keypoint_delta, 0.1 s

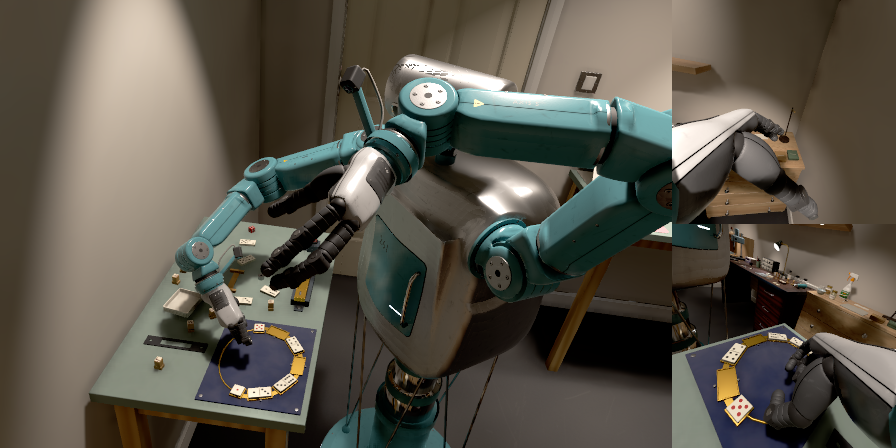R -126 825 821, 41 90 14, 35 -1 -94, 20, tips 17 22 106, 17 71 107, 6 44 74. L -34 280 419, -81 59 -9, -9 3 100, 96, tips 15 12 123, 21 -106 124, 4 -106 125. Base. Camera 863, 5 52 85, 100 -9 0

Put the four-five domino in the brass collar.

R490500560492501508499501511t500500500i500500500m500500499 L500500500500500500500500500 B500500500
